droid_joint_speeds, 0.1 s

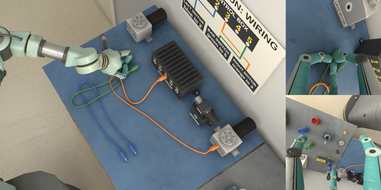R joints 128 46 -94 90 -122 148 79, 449 -285 283, 0 0 -100, 0 100 0, 142, tips 0 -82 147, 71 41 147, -71 41 147. L joints 99 68 -109 104 -141 66 44, 589 441 9, 60 14 -79, 77 17 62, 8, tips 0 12 133, 10 -6 133, -10 -6 133. Torso joints 209. Base. Camera 403 -162 1256, 14 34 -93, 92 -39 0

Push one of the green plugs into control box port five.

[0.00, 0.00, 0.00, 0.00, 0.00, 0.00, 0.00, 0.00, 0.000, 0.000, 0.000, 0.000, 0.000, 0.000, 0.000, 0.000, 0.000, 0.00, 0.00, 0.00, 0.00, 0.00, 0.00, 0.00, 0.98, 0.000, 0.000, 0.000, -0.010, 0.006, 0.001, -0.014, -0.008, -0.002, 0.000, 0.000, 0.000, 0.00]
